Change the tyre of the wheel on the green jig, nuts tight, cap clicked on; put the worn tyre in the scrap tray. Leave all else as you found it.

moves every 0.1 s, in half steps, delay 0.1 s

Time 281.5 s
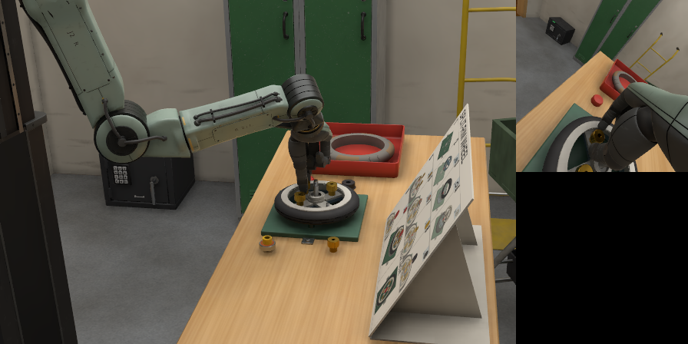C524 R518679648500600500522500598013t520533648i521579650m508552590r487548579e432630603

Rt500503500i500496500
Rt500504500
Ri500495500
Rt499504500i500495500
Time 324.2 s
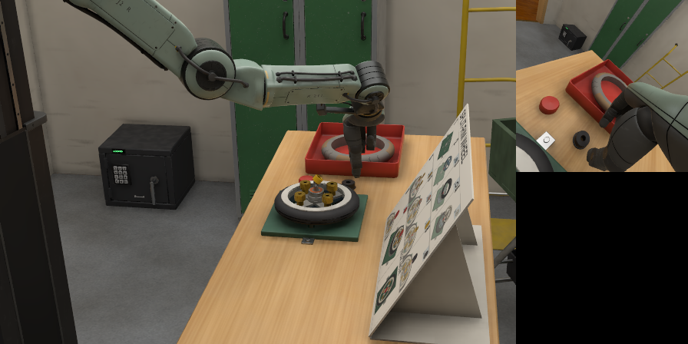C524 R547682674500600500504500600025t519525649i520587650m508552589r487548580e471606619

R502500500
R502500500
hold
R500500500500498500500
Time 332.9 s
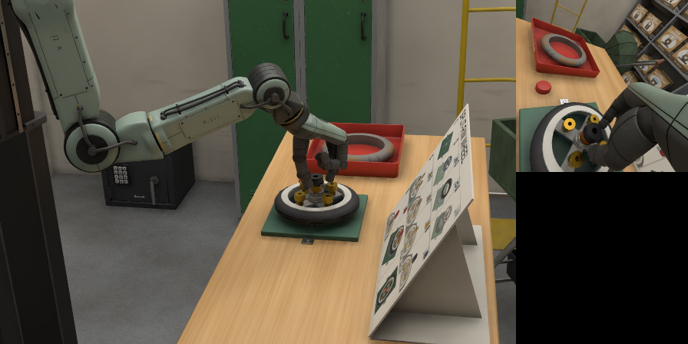C524 R526672637500600500586500551018t520530649i520583650m508552589r487549579e418632601

R477498544i500499500
R454500516t506506499i500501500
R456500484t507509499i500501500
R488500457t502504499
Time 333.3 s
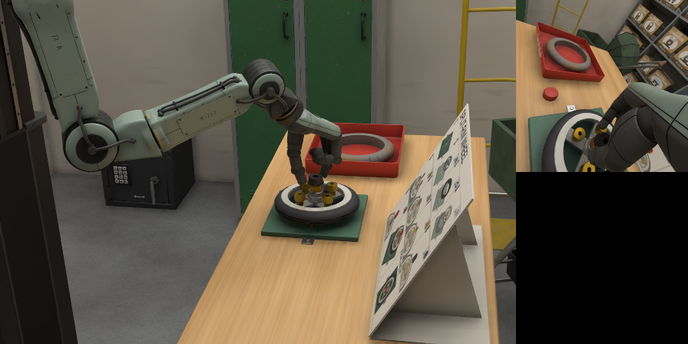C524 R520672642500600500586500551020t519529649i520582650m508552589r487549579e417633602

R523500455t500501500
R546502482t499499500i499494499
R543502519i500493499
R510500543i500498500
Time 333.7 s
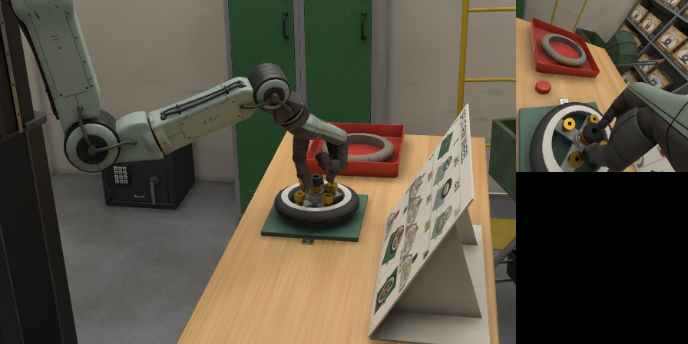C524 R526672637500600500586500551018t520530648i520583650m508552589r487549579e418632601

R475498544
R454498518
R458500484t506508500
R488502457t502503500
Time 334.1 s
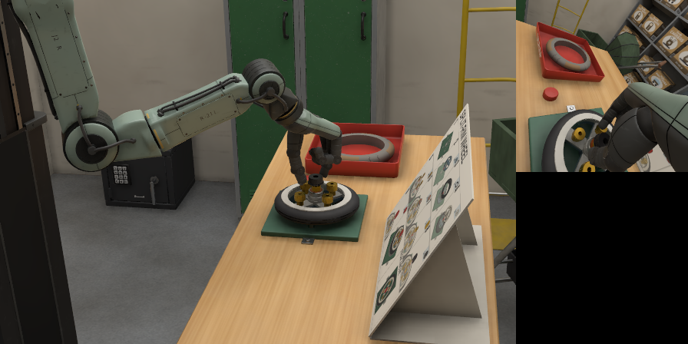C524 R520672642500600500586500551020t519528648i520582650m508552589r487549579e417633602

R523500456t500501500
R544502482t499499500
R541502518i500494499
R512500543
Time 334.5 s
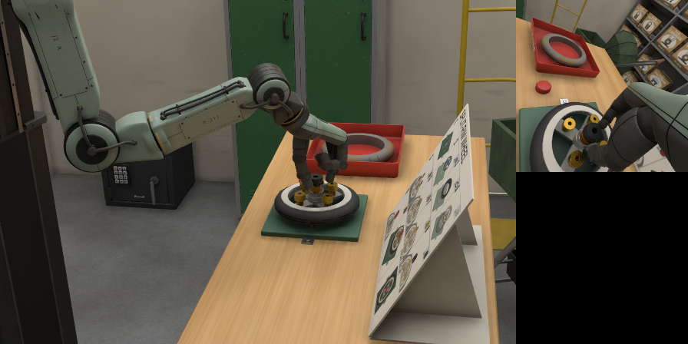C524 R526673637500600500586500551018t520530649i520583650m508552589r487549579e418632601

R477498544i500499500
R454500518t506506500i500501500
R456500484t507509499
R488500457t502504500
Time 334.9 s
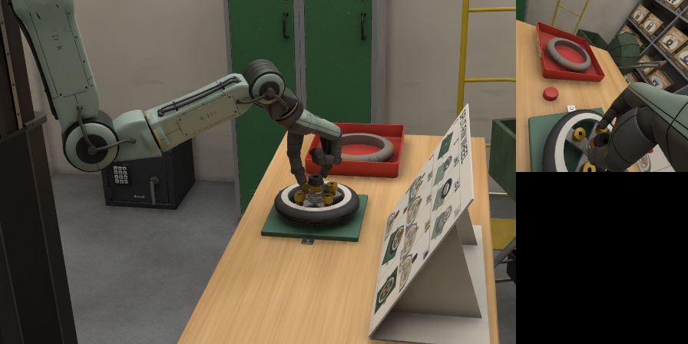C524 R520673642500600500586500551020t519528649i520582650m508552589r487549579e417633602

R525500456t500501500
R546502482t499499500i500494499
R541502518i500493499
R510500543i499498500
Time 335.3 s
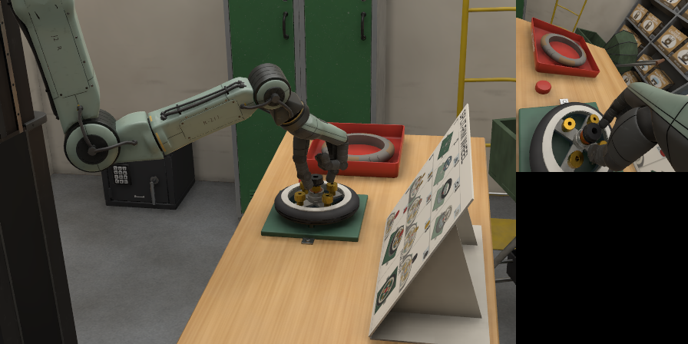C524 R526673637500600500586500551018t520530649i520583650m508552589r487549579e418632601

R477498544
R454500518t505506500i500501500
R458500484t506508500
R488500457t502503500
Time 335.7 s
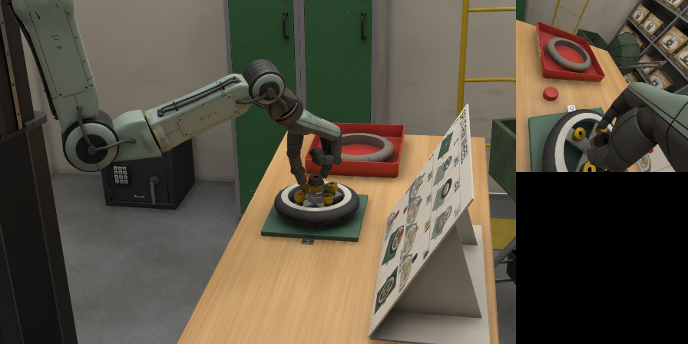C524 R520673642500600500586500551020t519529649i520583650m508552589r487549579e417633602

R523500456t500501500
R544502482t499499500i500494500
R541502518i500493500
R512498543i500498500
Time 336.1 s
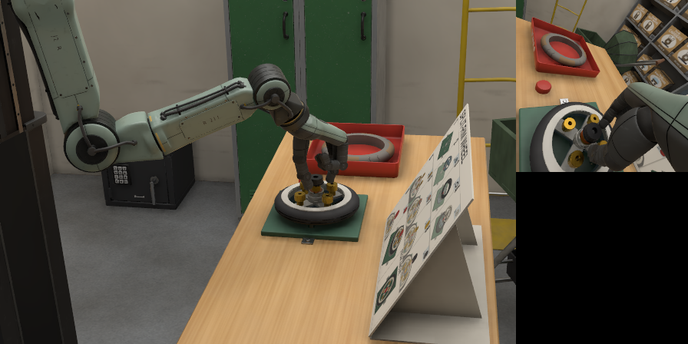C524 R526673637500600500586500551018t520530649i520583650m508552589r487549579e418632601

R477498544
R454500518t505506500
R456500483t506509499i500501500
R488500457t502504500
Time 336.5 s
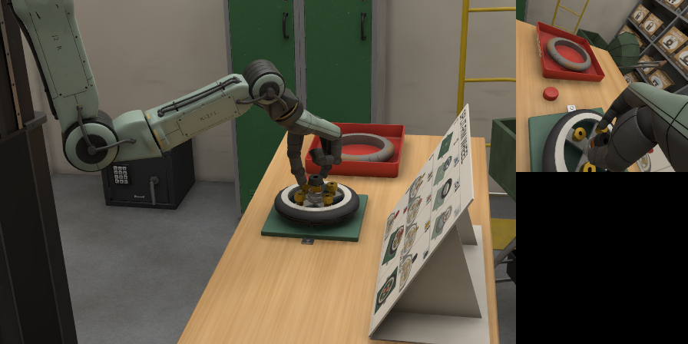C524 R520673642500600500586500551019t519528649i520582650m508552589r487549579e417633602

R523500456t500501500
R546502482t499499500i499494499
R541502518i499493499
R510500543i500498500
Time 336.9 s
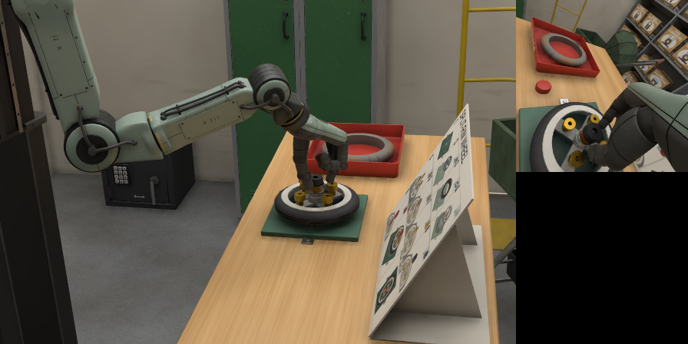C524 R524673636500600500586500551018t520531649i520584650m508552589r487549579e418632601

R477498544
R454500516t506506500i500501500
R458500484t507508500
R490502457t502503500
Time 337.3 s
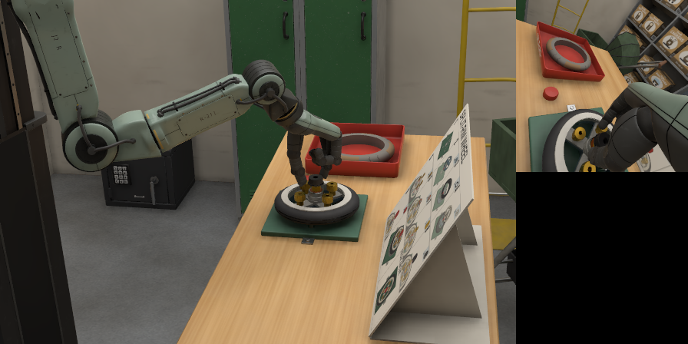C524 R520673642500600500586500551019t519529649i520582650m508552589r487549579e417633602

R523500456
R544502482t499499500i500494499
R541502518i500494499
R512498545i500498500
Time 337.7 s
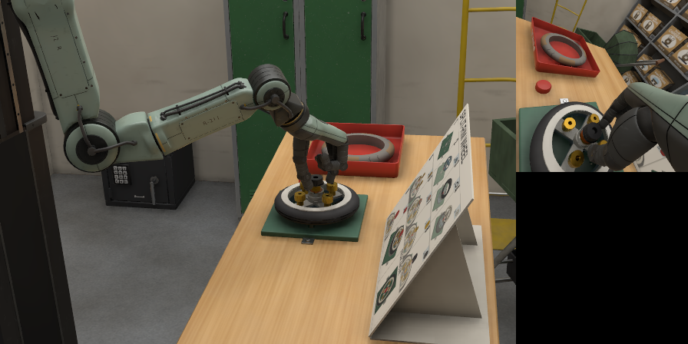C524 R526673637500600500586500551018t520530649i520583650m508552589r487549579e418632601

R477498544
R454500518t505506499
R456500483t506509499
R488500457t502503500
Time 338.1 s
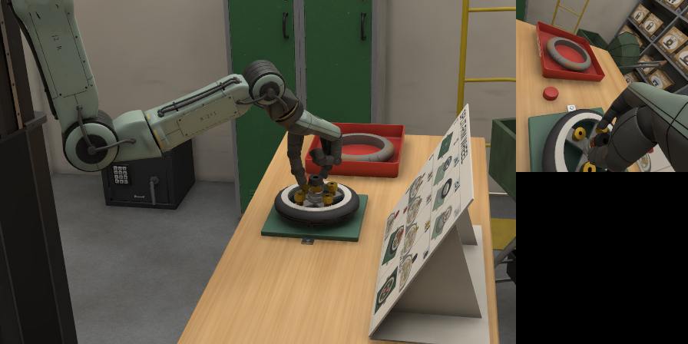C524 R520673642500600500586500551020t519529649i520582650m508552589r487549579e417633602

R515500452t500501500
R517502467t499499500
R505502487i500493499
Ri500494499
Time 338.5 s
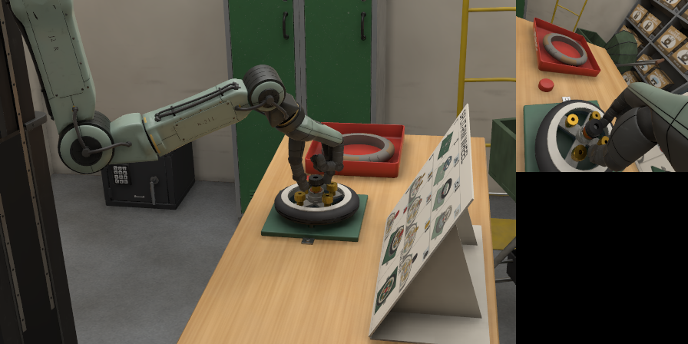C524 R522673635500600500586500551019t520530649i520585651m508552589r487549579e415633600

Ri500495499
R505500505
R527500517i501494498
R537500531
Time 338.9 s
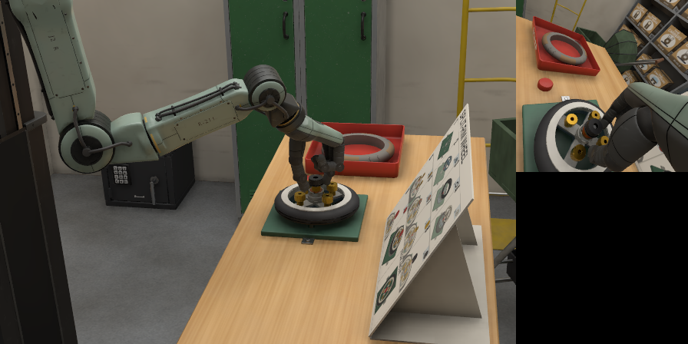C524 R523673635500600500586500551018t520530649i520582650m508552589r487549579e416633600

R512500545i499500500
R478500543i499503501
R454500516t505506500
R459498482t506509499
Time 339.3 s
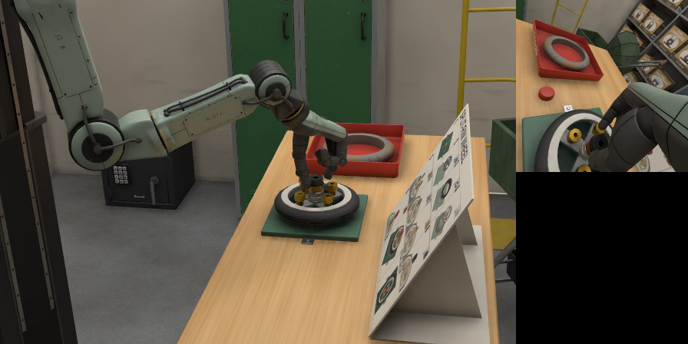C524 R523673643500600500586501551023t517525649i520581650m508552589r487549579e419632602

R488500457t502504499i500501500
R522502457t500501500
R544502482t499499500
R542502516i500494499
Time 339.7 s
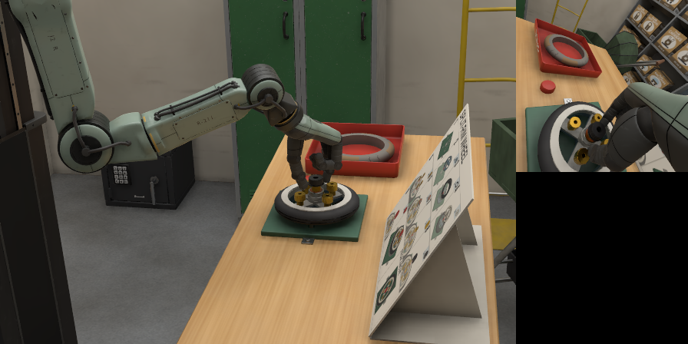C524 R523673636500600500586500551019t520531648i520585650m508552589r487549579e415633601

R512498543t500499500i500498500
R477498544
R454500518t506506500
R456500484t506509500i500501500
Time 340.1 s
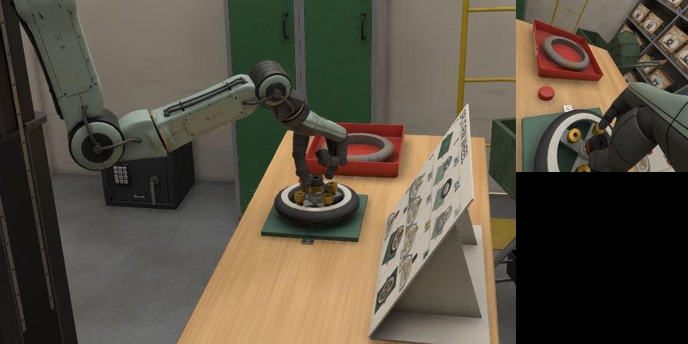C524 R523673642500600500586500551023t517525649i520582650m508552589r487549579e419632602

R488500457t502503500
R523500456
R546502482t499499500i499494499
R541502518i500493499
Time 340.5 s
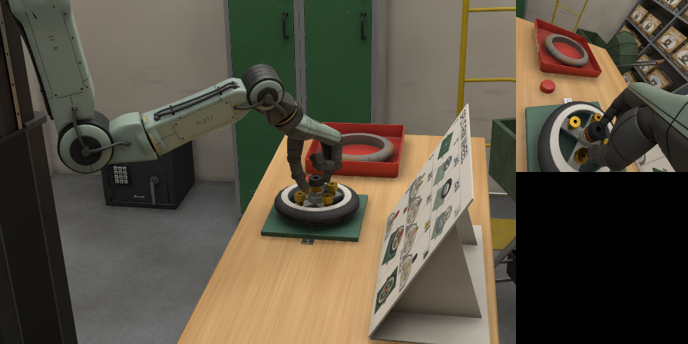C524 R523673636500600500586500551019t520530649i520586650m508552589r487549579e415633601

R510500543i500498500
R477498544
R454500518
R458500484t506508499
